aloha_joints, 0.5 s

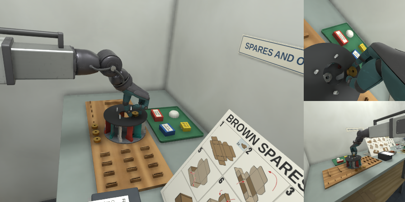R joints 3 86 115 4 -50 -7, 750 -17 961, -1 -1 -100, 100 4 -1, 9, tips 15 28 122, 15 68 123, 6 36 85, -8 31 77, -18 32 69. Torso joints 705. Base. Camera 439 -605 1335, 49 76 -43, 86 -50 9
[0.058, 1.499, 0.115, 0.064, -0.867, -0.130, 0.10, 0.015, 0.028, 0.122, 0.015, 0.068, 0.123, 0.006, 0.036, 0.085, -0.008, 0.031, 0.077, -0.018, 0.032, 0.069, 0.705, 0.000, 0.000, 0.000]

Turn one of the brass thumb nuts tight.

[0.176, 1.505, 0.179, 0.604, -1.244, -1.231, 0.00, 0.016, 0.036, 0.119, 0.017, 0.059, 0.121, 0.006, 0.035, 0.084, -0.008, 0.031, 0.076, -0.017, 0.032, 0.068, 0.705, 0.000, 0.000, 0.000]
